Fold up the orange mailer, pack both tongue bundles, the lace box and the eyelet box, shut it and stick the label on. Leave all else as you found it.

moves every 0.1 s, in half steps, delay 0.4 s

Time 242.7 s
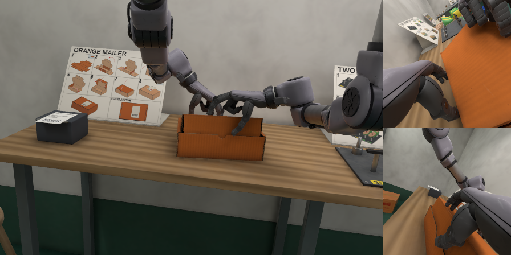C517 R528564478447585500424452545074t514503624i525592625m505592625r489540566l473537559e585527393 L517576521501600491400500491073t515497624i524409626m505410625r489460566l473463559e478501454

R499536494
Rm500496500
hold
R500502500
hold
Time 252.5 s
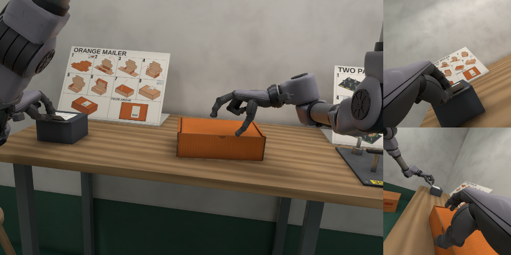C517 R530562473448585499425454547072t514503624i524590626m505590625r489540566l473537559e586527388 L399567490533569564488570430000t515459623i521447625m505446624r488459558l473462553e426511397

L504440521r500498499
L501434510t501493498l500499499
L498430504
L500436502
L502462500
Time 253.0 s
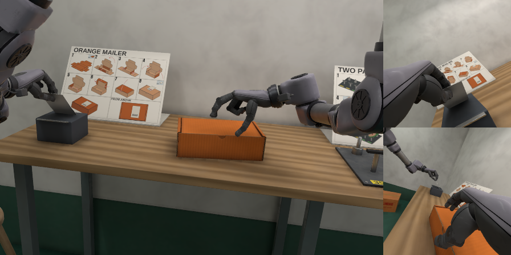C517 R530562473448585499425454547072t514503624i524590626m505590625r489540566l473537559e586527388 L400552496533569564488570430000t515459623i521447625m505447624r488458556l472461552e420506389

L502488500
hold
L500500500
R500498504t501504501m500498500 L504498500
R499484522504498502500t501507501i500497500m500495500 L529494507500500498500
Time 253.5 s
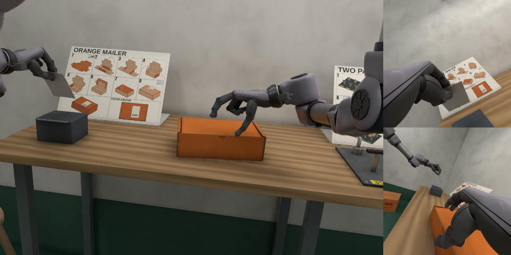C517 R530562473448585499425454547072t514503624i524590626m505590625r489540566l473537559e586527388 L400540496533569564488570430000t515459623i521447625m505447624r488457556l472460551e413499383

R503470547507496505500t500510501i499494500m500492500 L559490515
R504458569509494505500t500511500i499491500m500490500 L586486522498502500500
R503450579511494507500t500509500i499490500m500489500 L600482524
R502444585513494510500t500509500i499490500m500489500 L606480526498502500500
R502444585515492510500t500509500i499490500m500489500 L606480524
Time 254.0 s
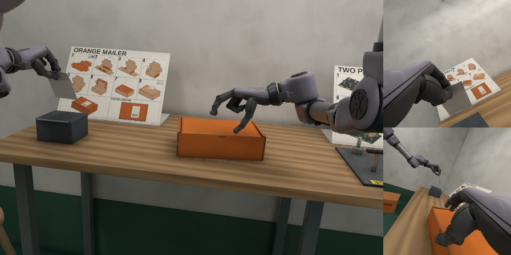C517 R530559478446584500425452545062t515509625i524587626m505586625r489540566l473537559e587527392 L406538497534569564488571430000t515459623i521447625m505447624r488457556l472460551e414500381

R502446583513494508500t500510500i499490500m500489500 L604480526500504498500
R500446583513494508500t500504500m500495500 L604480526498504498500
R502446585513494508500t500504500i499493500m500496500 L606480526
R502446583513494508500t500503499i500496499m500498499 L608480527498504500500
R502452573513494508500t500508498i500495499m500495499r500500498l500501499 L608480527
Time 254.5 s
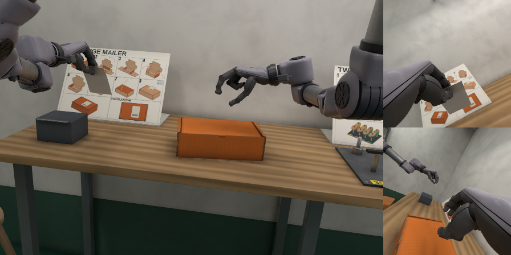C517 R531544499440580506426442534031t515524625i523572626m505569626r489540566l473537559e588526414 L434534503535570562487569429000t515459623i521447625m505447624r488457556l472460551e423507380

R501462557511496507500t500501500i500499500m500499500r500499500l500500501 L606480526498504498500
R500478532t500499500m500501500r500500501l500500501 L606482524496504498500
Ri500501500r500500501 L606482524t501492497i499507497m500503499
R500500500t500499500m500501500 L606482524498504500500
L606482524498504500500
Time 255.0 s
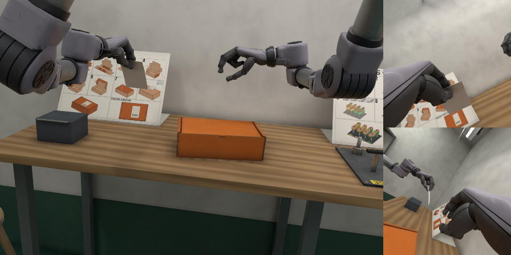C517 R531531519434574511429433523017t515531624i522564625m505563625r489540565l473538559e589519434 L462528510536571561486569429000t515459623i521447625m505447624r488457556l472460551e436517385

L606482526496504498500
L604482524496504498500
L594484521496504500500
L578486519
L543494511
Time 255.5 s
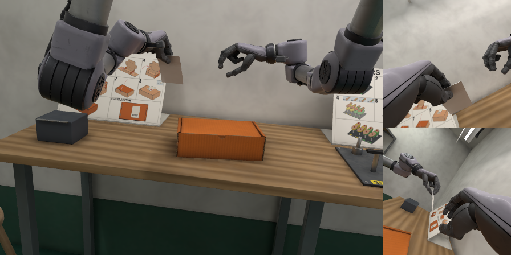C517 R532530521434574512429433523021t515528624i522565625m505565625r489540566l473537560e589518436 L490523516538571559485568428000t515459623i521448625m505446624r488457556l472460551e456525395

hold
hold
hold
B500499501
B498493505
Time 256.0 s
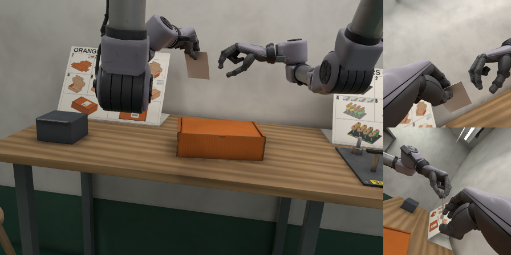C517 R532530521434574512429433523021t515528624i522565625m505565625r489540566l473538560e589518436 L506520520538572558485567427000t515459623i521448625m505446624r488457556l472460551e472527400

B494483513
B489470522
B485458530
B483448538
B482443542
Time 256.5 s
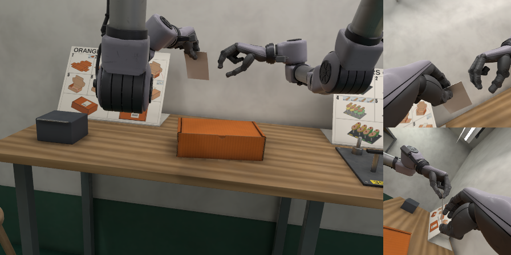C517 R532530520433574511429433521021t515528624i522565625m505565625r489540566l473538560e591518436 L506520519538572558485566427000t515459623i521448625m505446624r488457556l472460551e475527398

B481440543
B480440543
B481443541
B484450537
B487459531
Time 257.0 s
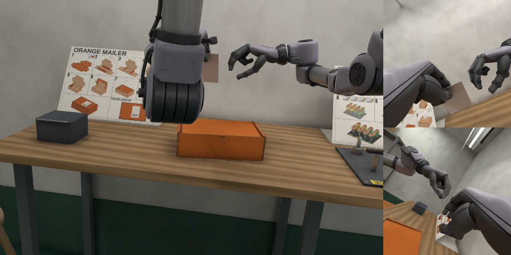C517 R541530512433574501427433511021t515528624i522565625m505565625r489540566l473538560e611518437 L516521507530572562496566425000t515459623i521448625m505446624r488457556l472460551e501527383

B490470523
B494483513
hold
hold
hold
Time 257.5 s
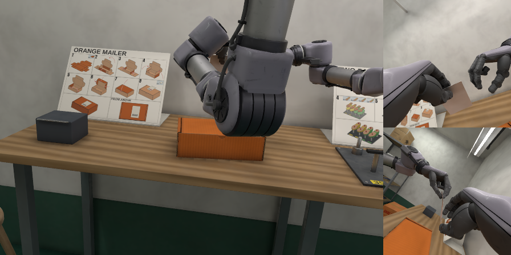C517 R551530506433574493426433502021t515528624i522565625m505565625r489540566l473538560e630518440 L527521497521572566505566425000t515459623i521448625m505446624r488457556l472460551e527527373

hold
hold
hold
hold
R500508500e500508500 L500508500e500508500
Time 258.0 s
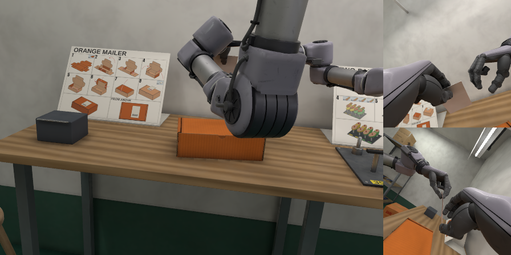C517 R551530505433574493426433502021t515528624i522565625m505565625r489540566l473538560e630518440 L527521497521572566506566425000t515459623i521448625m505446624r488457556l472460551e529527373

R500524500e500524500 L500524500e500524500
R500540500e500538500 L500540500e500538500
R500548500e500544500 L500548500e502544498
R500550500e500544500 L500550500e502544498
R500544500e500544500 L500546500e502544498
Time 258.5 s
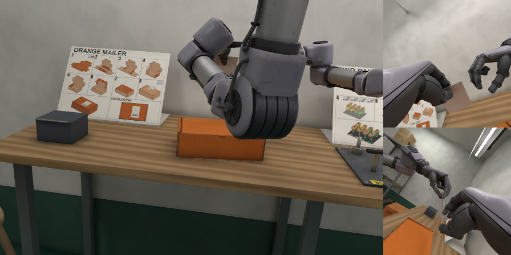C517 R551533506433574493426433501021t515528624i522565625m505565625r489540566l473538560e630520440 L527523497521572566506566425000t515459623i521448625m505446624r488457556l472460551e529529373

R500532500e500542500 L500532500e498542502
R500512500
hold
hold
hold
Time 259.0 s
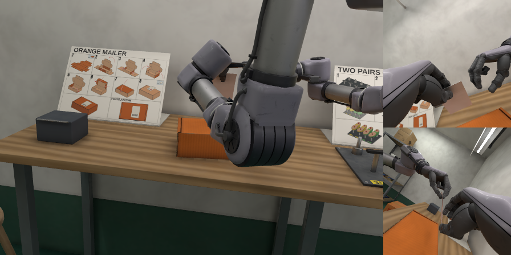C517 R551544505433574492426433502021t515528624i522565625m505565625r489540566l473538560e630532440 L527535497521572566506566425000t515459623i521448625m505446624r488457556l472460551e529540373

hold
R487518509 L502530502504498500500
R472536519 L502560502508498501500
R459548523 L502578502506498501500
R449552520 L500576500504498500500
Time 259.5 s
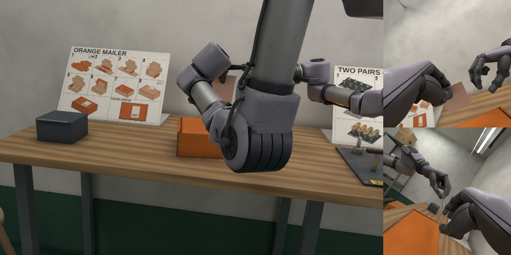C517 R551544505433574493426433502021t515528624i522565625m505565625r489540566l473538560e630533440 L527535497521572566506566425000t515459623i521448625m505446624r488457556l472460551e529541373

R438550511 L499570488
R438546499 L501560474502498502500
R443538489 L502552468
R451530488 L501546472
R463524488 L501544478
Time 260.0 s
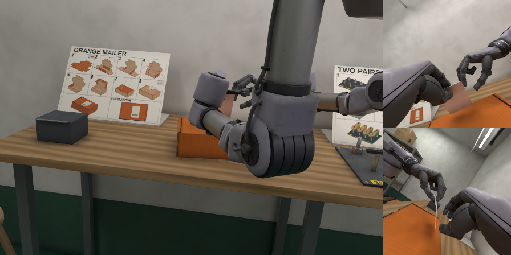C517 R540556510433574492426433501021t515528624i522565625m505565625r489540566l473538560e621527446 L527552497520569569507570429000t515459623i521448625m505446624r488457556l472460551e538541370

R474522485 L500540482
R485522486 L501524488
R493520491 L500508496
R496518498
R500520500
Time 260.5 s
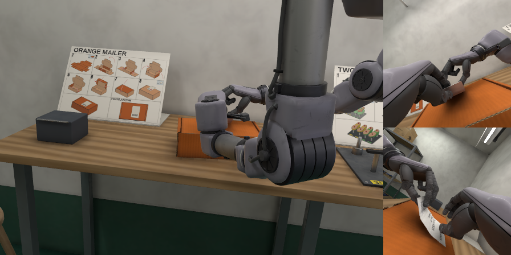C517 R528564507433574492426433502021t515528624i522565625m505565625r489540566l473538560e613524448 L527564490519569570506570429000t515459623i521448625m505446624r488457556l472460551e543541365

R500522498 Lt502493498
R500522498t499493502
R498518496t498489503
Rt497485504
Rt496482505
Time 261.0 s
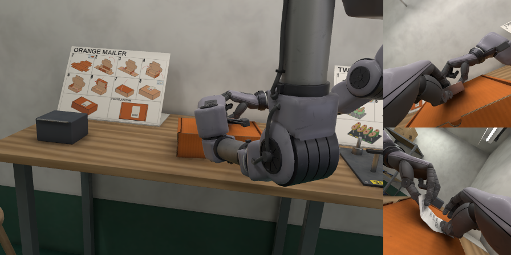C517 R527568507433574493426433501013t517537622i522565625m505565625r489540566l473538560e612523449 L527565490519569570506570429000t515459623i521448625m505447624r488457556l472460551e543541365

Rt495480505
Rt495477505
Rt495475504
Rt494473504
Rt494472504 L498500498
Rt493470504
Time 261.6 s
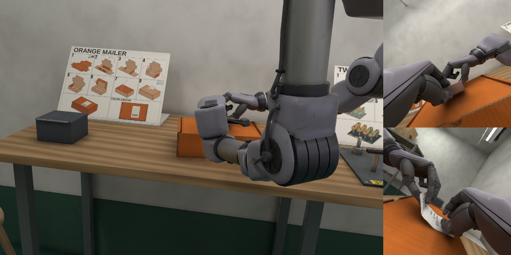C517 R527569507433574492426433501011t517539622i522565625m505565625r489540566l473538560e612522450 L527565490519569570506570429000t515459624i521448625m505447624r488457556l472460551e543541365

Rt493468503
Rt493467503
Rt492466503
Rt492465502 Lt500496499i500503499m500501499
Rt492463502 Lt499500500i500499500m500501500
Rt491463502 Lt500501500m500499500
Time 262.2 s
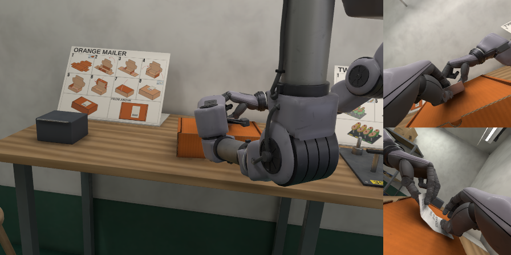C517 R527568507433574492426433501013t517537622i522565625m505565625r489540566l473538560e612522450 L527565490519569570506570429000t516459624i521448625m505447624r488457556l472460551e543541365

Rt491462501 Li500499500m500499500
Rt491461501 Lt500501500i500499500m500498500
Lt500502500i500498500m500498500
Rt491462501 Lt499506500i500495500m500495500
Lt499511500i501490500m500492500r500502504l500501504
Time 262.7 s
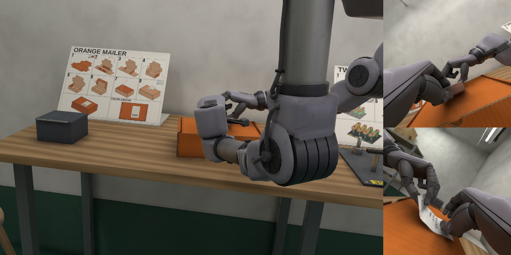C517 R527568507432573492426432502015t517535623i522565625m505565625r489540566l473538560e612522449 L527565490519569570506570429000t516460624i521447625m505446625r488457556l472460551e543541365

Lt499515500i501489501m500490501r500501505
Lt499514500r500501505l500501504
Lt499511499i500496500r500501505l500501504
Lr500501505l500501504
Rt490462500 Lt500497501m500499500r500501504
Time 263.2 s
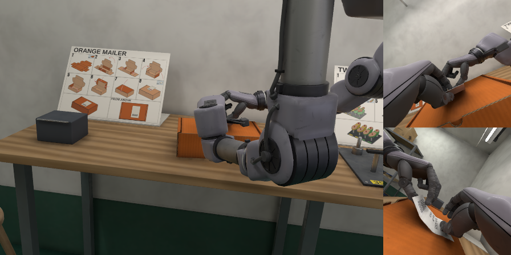C517 R526568507432573492426432502016t516534623i522565625m505565625r489540566l473538560e612522449 L527565490519569570506570429014t516468624i522439625m505439624r488458558l472461553e543541365

L501500494t500494501l500501502
Rt490463501 L501500490r500501501
L502502484
L502502480
L503502474t500499500
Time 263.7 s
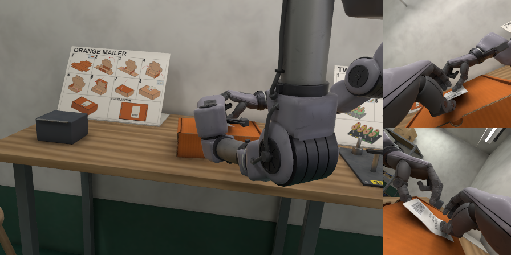C517 R526568507432573492426432502016t516533623i522565625m505565625r489540566l473538560e612522449 L527565489519569570506570429030t515478624i522433625m505433625r489459565l473462559e543541365

L503500478
L501500488
hold
hold
L502500498
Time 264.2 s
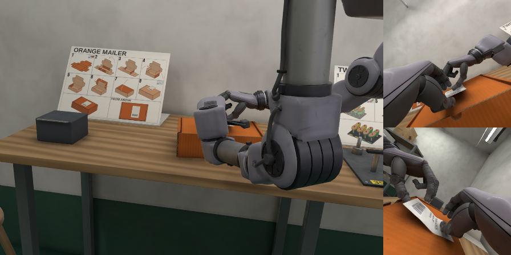C517 R526567507432573492426432502017t516533623i522565625m505565625r489540566l473538560e612522449 L527565485519569570506570429026t515474624i522433625m505433625r489460566l473463559e543541360

Rt491464501
R509510495t491457499i501506500m500506500 L503502494496500502500
R515486494t492454498i501509500m500509500 L505502489487498505500
R537462492t493452496i501511500m500511500 L510500483481498508500
R568452490t496459494i501511500m500511500 L514500480475498509500
R584446488t500471493i501511500m500511500 L515500478473496511500
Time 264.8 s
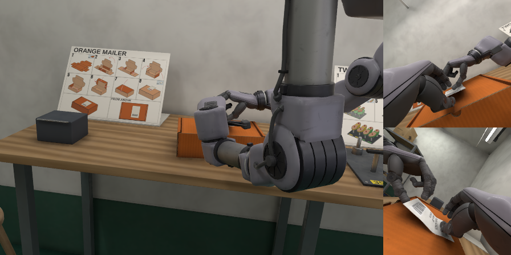C517 R526567507433573492426432502020t515531624i522566625m505566625r489540566l473538560e612523449 L527565484519570569506569428025t515473624i522433625m505433625r489460566l473463559e543541359

R586438490t504498499i501509500m500509500 L511500477472496513500
R578440491t506519504 L509502479472496513500
R569448492t505524505 L506504481473496511500
R549462494t503518503 L506504483475496509500
R523484497t501509501 L506502487481498508500
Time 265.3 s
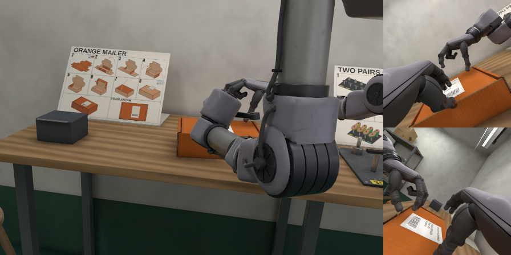C517 R542554504433574493426433502086t510482619i524583625m505583625r489540566l473538560e624532439 L530566478509584553502553415025t515473624i522433625m505433625r489460566l473463559e537540354

L503500490487498505500
R498500500
Rt500501500
hold
hold
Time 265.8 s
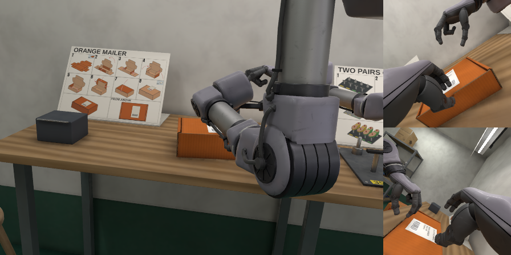C517 R552546503433574493426433502063t515507624i524585625m505585625r489540566l473538560e632534437 L530567473500593536502536407025t515473624i522433625m505433625r489460566l473463559e539540354

hold
Lt501500500i500499500
Lt515494500i501489501m500495502r500500501
Lt539477492i503465498m500472505r500501516l500500506
Lt549458477i506441485m500440496r499475547l499491530
Lt535444462i506442476m500428479r494424547l491454544
Lt502443457i504463478m500449478r492402518l485425525
Lt489463472i502483486r492420484l485430498
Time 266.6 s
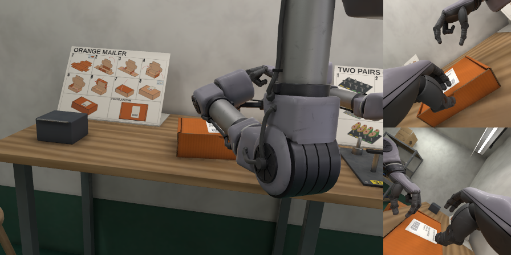C517 R552545503433574492426433502063t515508624i524585625m505585625r489540566l473538560e631534437 L531567473500593536502536407028t524471625i523427626m505430627r489460567l473463560e539540354

Lt488484488i501492492m500490491l492462485
Lt495496498i501495495m500495494l497488491
L500504502t496497498m500496495r500497496l499494494
L498516516m500498497l499495495
L498532534500500502500
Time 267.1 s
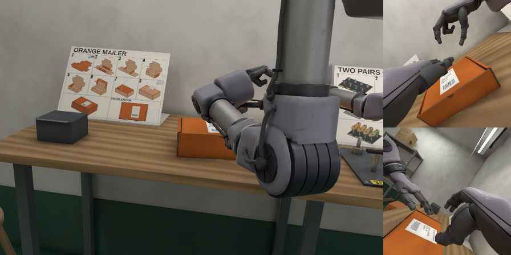C517 R552545503433574493426433502063t515508624i524585625m505585625r489540566l473538560e631534437 L531567473500593536502536407028t560400576i530361601m505352609r481361604l458389595e539540354

L498546548m500499499
L498554552l500499499
L497558540
L497558524
L499554510
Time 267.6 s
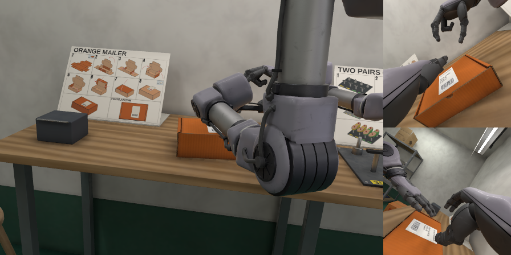C517 R552546503433574493426433502063t515508624i524585625m505585625r489540566l473538560e631534437 L530571478499594535501535407029t555396574i530357597m505347602r480355597l456379586e539541360

L500546502
L500532500i500500499
L500530496i500502502m500503503
L502524496m500504505r500502503
L502516496i500503504
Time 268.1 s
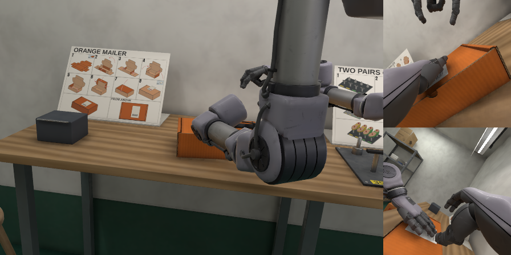C517 R552546503433574493426433502063t515508624i524585625m505585625r489540566l473538560e631534437 L530585486499593536501536407031t555396574i530356596m505345600r480355596l456378585e539541367

L502498496
L501478492t501501501i499504505m500506507r501505506l500501502
L501472474i499505506m500507508
L501476456i500503503m500505506
L502492452i500500501m500499500r500499499
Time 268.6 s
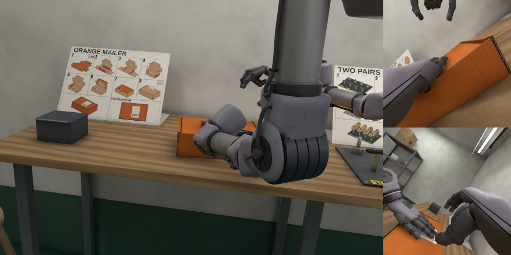C517 R552546503433574493426433502063t515508624i524585625m505585625r489540566l473538560e631534437 L530587486499592539501539408033t555396574i531353593m505343597r480352594l456377584e540541366

L502508464t500499500i500499499m500497497l500500499
L502526482i500499499
L501536494i500498498m500498497l500500499
L500532498t499499500i500500499m500499499
L500532496t499499500i500504504m500500499
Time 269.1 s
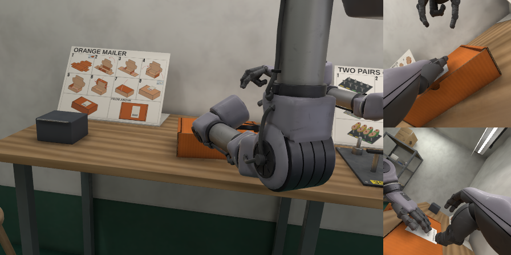C517 R552546503433574492426433502063t515508624i524585625m505585625r489540566l473538560e631534437 L530583477499593536501536407029t556397575i530357598m505348604r480356598l456378586e540541358

Li500504504
L502518496t501500500l500501501
L502500496i500502502m500503503r500503503l500500501
L501480492i500502501r500503504
L501474474i499505504m500503502r500503503
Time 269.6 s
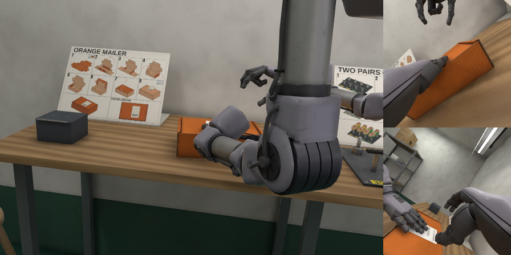C517 R552546503433574493426433502063t515508624i524585625m505585625r489540566l473538560e631534437 L530587476499592539501539408032t556396574i531355595m505344598r480353595l456378585e541541357

L503478456t499500500i500500498m500501499r500500501
L501494454i500500499m500497496r500499499
L500510464i501496495
L500526482m500496496
L501536494r500501500
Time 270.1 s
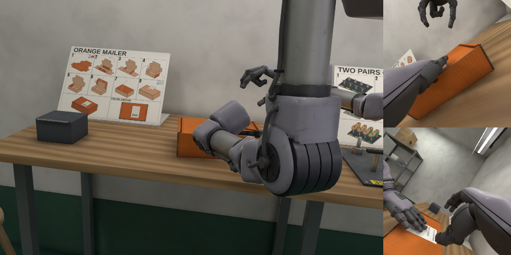C517 R552545503433574492426433502063t515508624i524585625m505585625r489540566l473538560e631534437 L530583473499593536501536407026t557396574i530361602m505350606r480357599l456378586e540540352

L502534498i500497496
L502530498i500499498m500499499r500499498
L502526498i500503503m500500499
L502520498i500501500
L502498498i500504503m500502501r500503503l500499499
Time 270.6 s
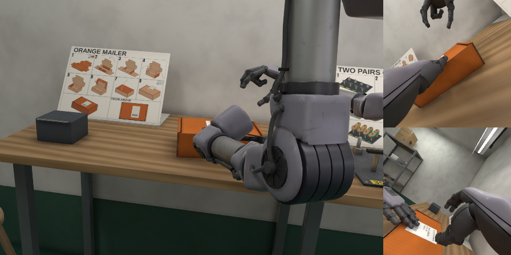C517 R552545503433574493426433502063t515508624i524585625m505585625r489540566l473538560e631534437 L530586467499593538501538407031t556396574i530357597m505345601r480355598l456378586e541539348

L502474496i500502501m500502502r500501500l500500499
L503444492i500504503m500502501r500500499
L501420488i500500499m500499498r500500498
L500410480i500500499m500497496
L501412472i501496495r500499499
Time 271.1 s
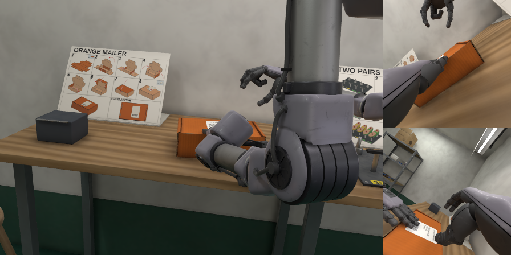C517 R552546503433574493426433502063t515508624i524585625m505585625r489540566l473538560e631534437 L530586467499592538501538408030t556396574i530357598m505346602r480356599l456377585e540539347

L501430472r500499499
L502446480r500499498
L501472490r500498498
Lr500498498
L500500500r500497496
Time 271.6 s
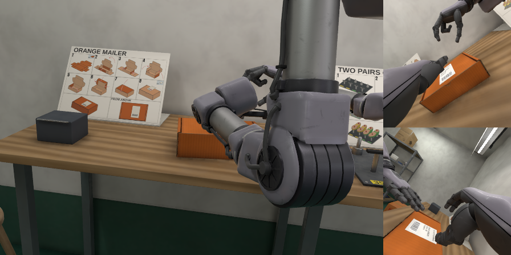C517 R552545503433574492426433502063t515508624i524585625m505585625r489540566l473538560e631534437 L530565461499593536501536407027t556396574i530361602m505349605r480359602l456378585e536538341

Lr500497496
Lr500496495
Lr500496495
hold
L500500502
